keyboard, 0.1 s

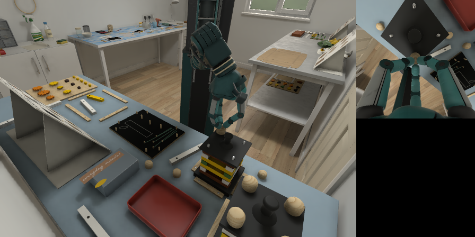R 144 333 446, 1 99 -12, -92 6 39, 8, tips 0 -12 150, 11 6 152, -11 6 151. Base. Camera 501, 2 58 81, 100 -3 0

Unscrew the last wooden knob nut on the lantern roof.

> d1 e12 l2 z11 index 2 1 0
